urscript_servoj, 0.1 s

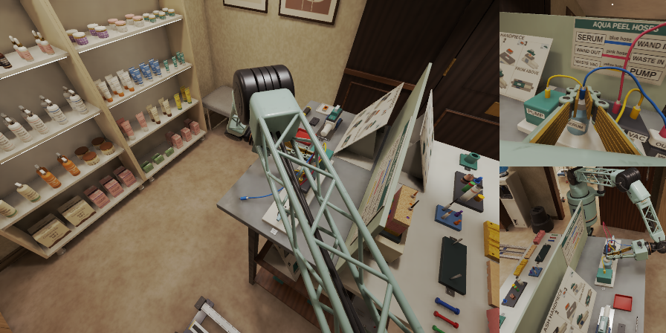R joints -50 74 68 -56 102 -31, 731 419 144, 26 -95 -17, -96 -26 -1, 13. Torso joints 260. Base. Camera 44 254 808, 55 38 -74, 57 -82 0
servoj([-0.8793, 1.2910, 1.1880, -0.9731, 1.7868, -0.5364])
rq_move(236)
set_torso([0.260])
set_base([0.000, 0.000, 0.0000])

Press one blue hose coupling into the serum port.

servoj([-0.8783, 1.2960, 1.1862, -0.9674, 1.7742, -0.5353])
rq_move(255)
